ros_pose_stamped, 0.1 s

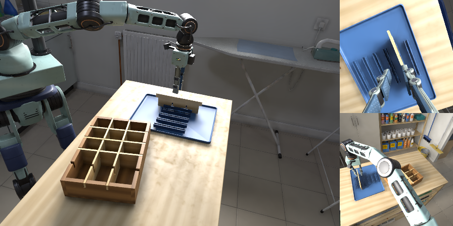R 439 533 136, -4 -3 -100, -46 89 -1, 28. Base. Camera 1133 -161 699, -59 56 -59, 65 76 7
pose: {position: {x: 0.4386, y: 0.5333, z: 0.1363}, orientation: {x: 0.237, y: -0.971, z: 0.009, w: 0.021}}
gripper: {position: 0.0280}
base: {forward: 0.0000, left: 0.0000, turn_left: 0.000}

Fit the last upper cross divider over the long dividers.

pose: {position: {x: 0.4380, y: 0.5491, z: 0.1243}, orientation: {x: 0.288, y: -0.958, z: 0.005, w: 0.003}}
